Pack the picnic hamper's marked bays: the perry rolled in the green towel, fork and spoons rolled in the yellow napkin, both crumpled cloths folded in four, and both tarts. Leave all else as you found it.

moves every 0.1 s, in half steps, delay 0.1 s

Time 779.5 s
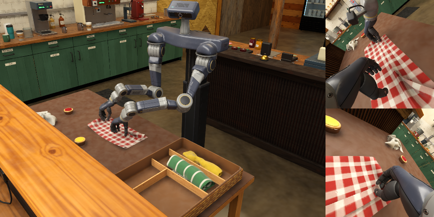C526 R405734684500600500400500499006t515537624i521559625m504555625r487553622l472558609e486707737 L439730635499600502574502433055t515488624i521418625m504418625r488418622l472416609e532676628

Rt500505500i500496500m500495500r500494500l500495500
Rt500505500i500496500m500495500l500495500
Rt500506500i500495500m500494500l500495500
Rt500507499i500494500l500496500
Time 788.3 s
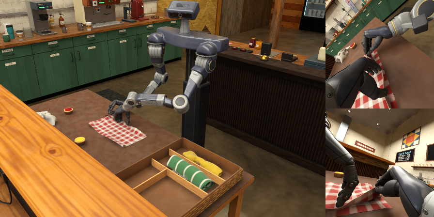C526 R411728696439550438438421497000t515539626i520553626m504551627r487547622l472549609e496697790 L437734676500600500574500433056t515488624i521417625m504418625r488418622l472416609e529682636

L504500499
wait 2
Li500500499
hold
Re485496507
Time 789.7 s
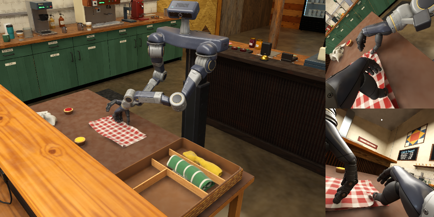C526 R412729698443558442435425490040t515519625i521575626m504574626r487572623l471576610e493694795 L437733675508599493573489433055t515488624i521418625m504418625r488418622l472416609e524678636

R504500507508498493500 L501494504491500490500
R504500507511498495500r500502500 L502496501491500490500
R504500507516496491500 L503496503491500490500
R504500507517496488500 L503496503491500490500
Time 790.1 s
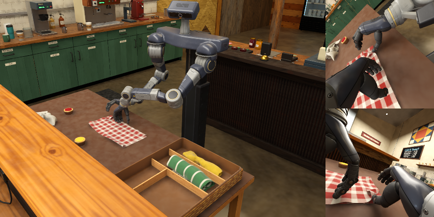C526 R412730699447565446431429483047t515516624i521578625m504577625r487578622l472580609e497693795 L437733676517597485572478434055t515488624i521418625m504418625r488418622l472416609e518673637

R507502508517496488500 L503496503491500490500
R506498506516496491500e556510458 L501494502491500492500
R503494503513496494500e530506474
R503496503511496495500e485498511
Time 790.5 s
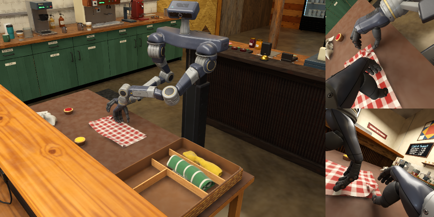C526 R413730701454576454426439473047t515516624i521578625m504577625r487578622l472580609e508695789 L437732676524595479570468436055t515488624i521418625m504418625r488418622l472416609e513670640

R504502507512496492500
R508500512514492492500 L502498501
R512498517517490493500
R514496519517488493500 L504500501
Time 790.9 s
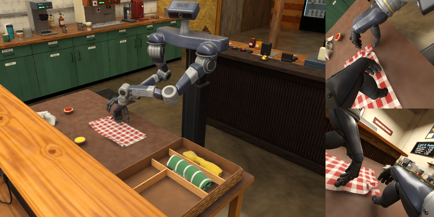C526 R414730703461582459424446464047t515516624i521578625m504577625r487578622l472580609e499691797 L437732676524595478570468436055t515488624i521418625m504418625r488418622l472416609e513670640

R514494519517488493500
R514494519519488492500
R512496519519488492500 L502498501
R512496517517486493500
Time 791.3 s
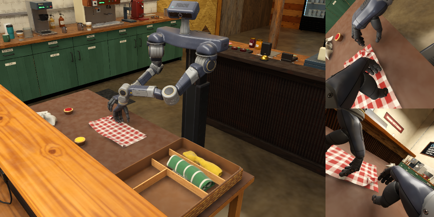C526 R417730708469589468425456450047t515516624i521578625m504577625r487578622l472580609e483681808 L438732676524595478570468436055t515488624i521418625m504418625r488418622l472416609e513670640

R513494517515488493500
R509496510510494497500 L504498501
R505498503504498499500
hold
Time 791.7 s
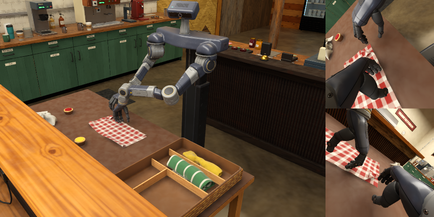C526 R419729711476594475428465440047t515516624i521578625m504577625r487578622l472580609e472671813 L438732677524595478570468436055t515488624i521418625m504418625r488418622l472416609e513670640

hold
R499490498508488498500e459472502 L505484496506500505500
R498482494515476495500e421444501 L508468491509500510500
R497480490517474495500e420442497 L509462489510500512500
